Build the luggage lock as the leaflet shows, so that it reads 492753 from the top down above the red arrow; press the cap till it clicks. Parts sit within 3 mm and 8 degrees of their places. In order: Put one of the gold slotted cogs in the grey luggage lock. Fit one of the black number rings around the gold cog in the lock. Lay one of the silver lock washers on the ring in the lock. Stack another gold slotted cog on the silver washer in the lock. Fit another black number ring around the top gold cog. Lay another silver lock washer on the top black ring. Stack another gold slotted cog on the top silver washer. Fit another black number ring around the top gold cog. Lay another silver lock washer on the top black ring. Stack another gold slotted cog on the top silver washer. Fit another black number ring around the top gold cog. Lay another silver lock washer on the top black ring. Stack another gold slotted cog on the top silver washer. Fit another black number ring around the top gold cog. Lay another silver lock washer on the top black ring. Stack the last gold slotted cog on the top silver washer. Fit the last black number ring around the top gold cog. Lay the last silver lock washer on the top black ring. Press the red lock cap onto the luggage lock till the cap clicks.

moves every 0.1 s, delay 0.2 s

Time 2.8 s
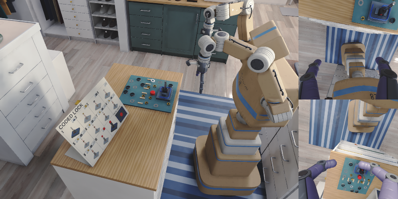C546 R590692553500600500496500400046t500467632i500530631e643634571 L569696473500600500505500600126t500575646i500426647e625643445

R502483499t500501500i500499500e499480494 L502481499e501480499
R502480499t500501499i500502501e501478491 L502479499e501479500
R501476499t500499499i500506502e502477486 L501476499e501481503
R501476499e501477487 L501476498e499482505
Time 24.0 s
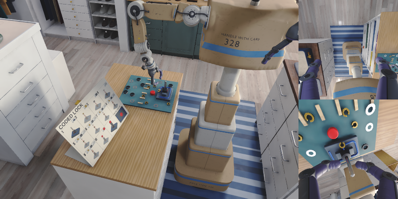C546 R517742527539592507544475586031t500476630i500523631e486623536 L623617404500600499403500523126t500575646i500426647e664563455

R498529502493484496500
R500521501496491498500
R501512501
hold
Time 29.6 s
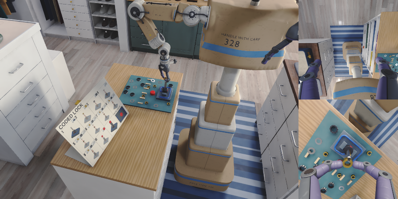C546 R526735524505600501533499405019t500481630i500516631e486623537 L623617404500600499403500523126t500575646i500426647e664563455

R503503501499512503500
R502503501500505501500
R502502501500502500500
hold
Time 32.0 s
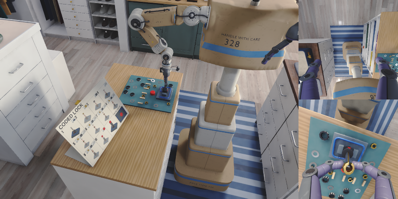C546 R527744524500600500501500400012t500484629i500512629e485634531 L623617404500600499403500523126t500575646i500426647e664563455

R501514501
Rt500502500i500497500
Ri500497499
Rt500502499
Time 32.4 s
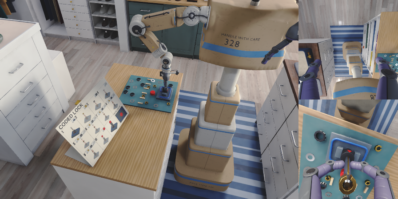C546 R527752524500600500501500400009t500485629i500510629e486641528 L623617404500600499403500523126t500575646i500426647e664563456

Rt500501500i500499500
Rt500499500i500501500
Rt500497500i500503500
Rt500495500i500505500
Rt500489500i500513500
Rt500493500i500511501
Rt500496501i500508501
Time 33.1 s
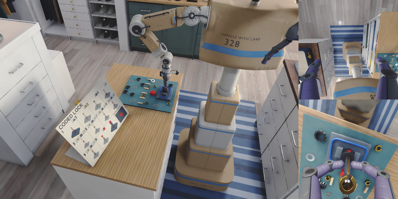C546 R527752524500600500501500400014t500482629i500513629e486641528 L623617404500600499403500523126t500575646i500426647e664563455

hold
hold
hold
Ri500501500
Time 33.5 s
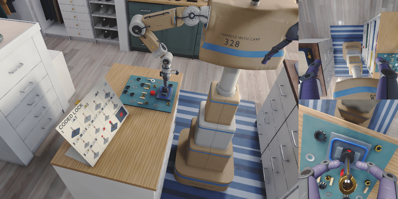C546 R527752524500600500501500400032t500475630i500524630e486641528 L623617404500600499403500523126t500575646i500426647e664563455

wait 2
R501500501
R501497501501500501500
R502494501502499503500
R502491501503499504500
R502488501504499505500
R502487501505499507500
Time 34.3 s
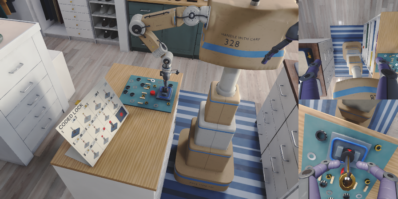C546 R527750524498600501501501400033t500475631i500525630e486641528 L623617404500600499403500523126t500575646i500426647e664563455

R502486501505498508500
R505488503506498506500
R503491503505499505500
R498493502503499505500
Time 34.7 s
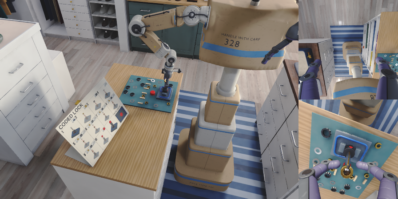C546 R527744524489599508503508400033t500475631i500525630e486641526 L623617404500600499403500523126t500575646i500426647e664563455

R497496501502499504500
R498499502
R498501503501500502500
hold
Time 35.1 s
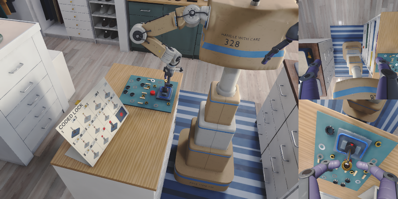C546 R528740524483598512504513401033t500475631i500525630e487648515 L623617404500600499403500523126t500575646i500426647e664563456

hold
hold
hold
hold
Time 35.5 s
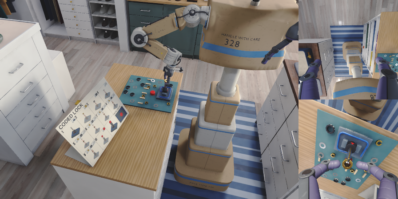C546 R527740524482598512504513401033t500475631i500525630e488650512 L623617404500600499403500523126t500575646i500426647e664563456

R500502502
hold
R501502501
hold
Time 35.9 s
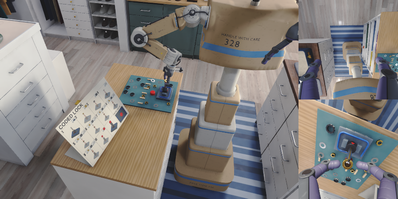C546 R527740525482597513504514401033t500475631i500525630e488650512 L623617404500600499403500523126t500575646i500426647e664563456

hold
Rt500505499i500495500
R502500502
Ri500495500
Rt500502500i500495500
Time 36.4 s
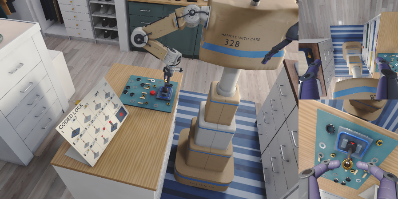C546 R527740524482597513504514401031t500476630i500524630e488650512 L623617404500600499403500523126t500575646i500426647e664563456

Rt500502500i500495500
Rt500502500i500495500
Rt500498500i500498500
Rt500500499i500498499
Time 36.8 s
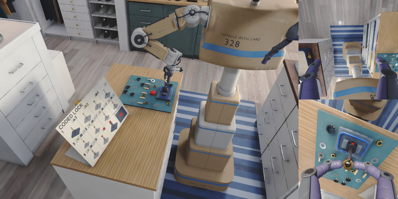C546 R527740525482597513504514401020t500480630i500517630e488650512 L623617404500600499403500523126t500575646i500426647e664563456

hold
Rt500502500i500497499
R502501503500500499500t500502500
R505501505500501496500i500497499
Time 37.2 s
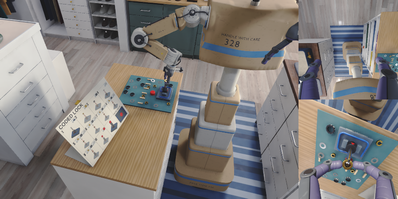C546 R527740525482597513504514401020t500480629i500516630e488650512 L623617404500600499403500523126t500575646i500426647e664563456

R503500504499501494500
R500500501497501490500
R499500500495501486500
R498500499494501484500
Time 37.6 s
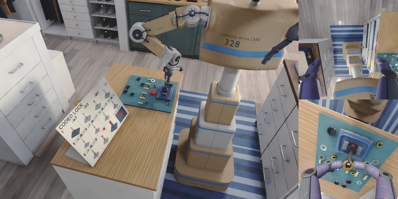C546 R528740525486598513504514401019t500481630i500517631e486644520 L623617404500600499403500523126t500575646i500426647e664563456

R499500499494501483500
R500500500494502483500t500501499
R500500500495502486500t500502499
R501500500496501490500
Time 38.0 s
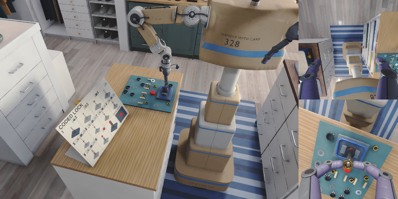C546 R528740525508599507504506400019t500481630i500517631e485629533 L623617404500600499403500523126t500575646i500426647e664563456

R501500500498500494500
hold
hold
hold
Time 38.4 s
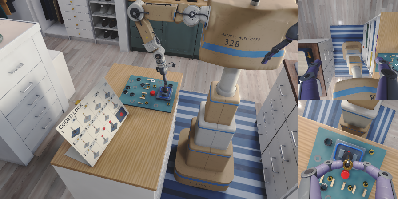C546 R528739524523597501503501400019t500481630i500516631e486624536 L623617404500600499403500523126t500575646i500426647e664563455

hold
hold
hold
R502500500
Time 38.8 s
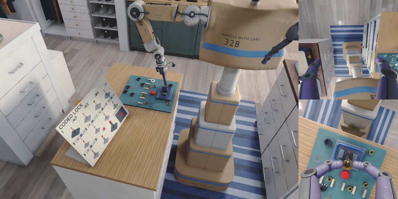C546 R528739524524597501503501400018t500481630i500516631e486624536 L623617404500600499403500523126t500575646i500426647e664563455

hold
hold
hold
R501503501500502497500t500503499i500496498
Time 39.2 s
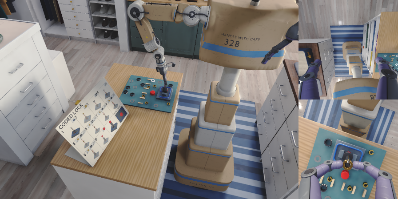C546 R528739524524597501503501400018t500481630i500516631e486624536 L623617404500600499403500523126t500575646i500426647e664563455

R501505501500503495500
R501506501500502496500
R502507501
R502508501
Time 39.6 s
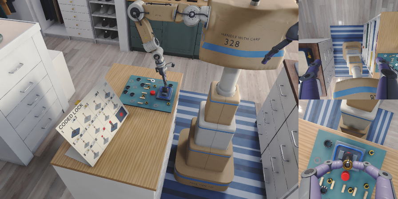C546 R528740524527596501501501400018t500481630i500516631e486624536 L623617404500600499403500523126t500575646i500426647e664563455

R501510501
R501511501
R502513501
R501517501
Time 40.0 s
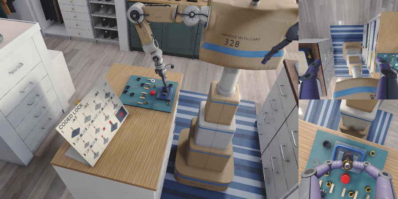C546 R528743524529596501500501400018t500481630i500516630e485627534 L623617404500600499403500523126t500575646i500426647e664563455

R501520500
R501519500
R501516501
R502513501
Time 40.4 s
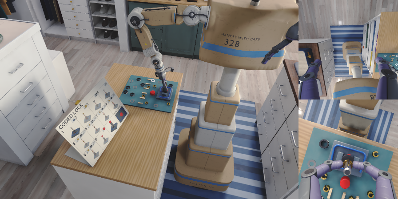C546 R528750524529596501500501400018t500481630i500516630e485633531 L623617404500600499403500523126t500575646i500426647e664563455

R502509500
R501506500
R501505501
hold
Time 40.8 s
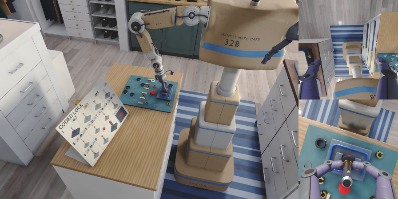C546 R528755524529596501500501400018t500481630i500516630e485638528 L623617404500600499403500523126t500575646i500426647e664563455

hold
Rt500502499i500497499
R501501500t500501500i500499500
R501500500t500499500i500501500
R501498501t500497500i500503500
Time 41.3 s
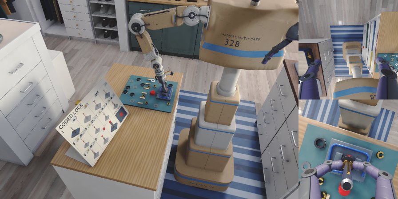C546 R528756524529596501500501400018t500481629i500516630e485639528 L623617404500600499403500523126t500575646i500426647e664563455

R499496503t500495500i500505500
R495493506500499501500t500485502i500515500
R487483513499496502500t500489501
R479474520498492502500t500493501
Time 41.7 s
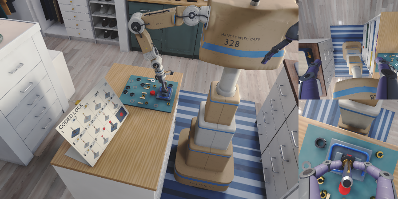C546 R528755525529596501500500400024t500478630i500518630e485638529 L623617404500600499403500523126t500575646i500426647e664563455

R470467529496487504500i500504500
R463467535495482506500
R460476537495478507500t500500499
R460490537495476508500
